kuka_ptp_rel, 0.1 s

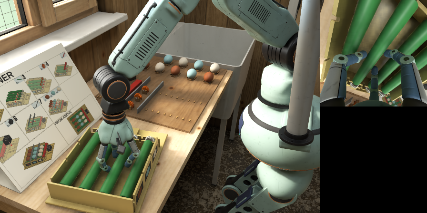R joints -48 42 90 -6 43 43, 355 423 49, 0 2 -100, 98 18 0, 48, tips 0 -27 146, 29 20 149, -28 20 148. Torso joints 291. Base. Camera -12 955 650, 34 -77 -55, -91 -41 0

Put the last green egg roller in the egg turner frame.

GRIP(55.8)
SET_index({index_x 1.6, index_y -0.2, index_z -0.5})
SET_middle({middle_x -1.6, middle_y -0.2, middle_z -0.5})
